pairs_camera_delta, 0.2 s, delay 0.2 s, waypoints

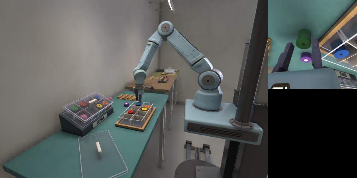R 43 84 943, 3 96 26, 40 23 -89, 44. Camera 375, -3 -96 -27

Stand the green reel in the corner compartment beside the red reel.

position x=-2 y=+11 z=+5 rotation rx=+0.2 ry=+0.0 rz=-0.1
